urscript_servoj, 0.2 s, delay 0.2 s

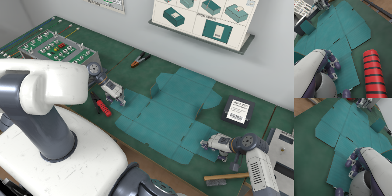R joints 31 57 -45 94 100 -65 -70, 468 -261 2, 0 7 -100, 9 99 7, 31, tips 16 15 108, 16 78 108, 6 44 74, -10 41 66, -21 39 59. L joints 38 61 -56 94 106 -60 -73, 468 268 1, 0 -7 -100, -9 99 -7, 30, tips 16 -15 108, 16 -78 107, 6 -43 75, -10 -40 66, -22 -39 60. Torso joints 696. Base. Camera -25 -306 913, 51 39 -77, 55 -83 -5
servoj([0.5381, 1.0022, -0.7886, 1.6380, 1.7511, -1.1316, -1.2232]) # right
rq_move(172) # right
set_thumb([0.016, 0.015, 0.108]) # right
set_index([0.016, 0.078, 0.108]) # right
set_middle([0.006, 0.044, 0.074]) # right
set_ring([-0.010, 0.041, 0.066]) # right
set_little([-0.021, 0.039, 0.059]) # right
servoj([0.6599, 1.0691, -0.9794, 1.6324, 1.8565, -1.0429, -1.2662]) # left
rq_move(174) # left
set_thumb([0.016, -0.015, 0.108]) # left
set_index([0.016, -0.078, 0.107]) # left
set_middle([0.006, -0.043, 0.075]) # left
set_ring([-0.010, -0.040, 0.066]) # left
set_little([-0.022, -0.039, 0.060]) # left
set_torso([0.696])
set_base([0.000, 0.000, 0.0000])

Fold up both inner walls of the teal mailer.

servoj([0.5534, 1.0173, -0.7738, 1.6777, 1.7636, -1.1450, -1.1866]) # right
rq_move(180) # right
set_thumb([0.016, 0.017, 0.106]) # right
set_index([0.016, 0.078, 0.107]) # right
servoj([0.6746, 1.0869, -0.9632, 1.6741, 1.8672, -1.0533, -1.2310]) # left
rq_move(177) # left
set_thumb([0.017, -0.017, 0.106]) # left
set_index([0.016, -0.078, 0.108]) # left
set_middle([0.006, -0.043, 0.074]) # left
set_little([-0.021, -0.039, 0.060]) # left
set_base([0.000, 0.000, 0.0001])
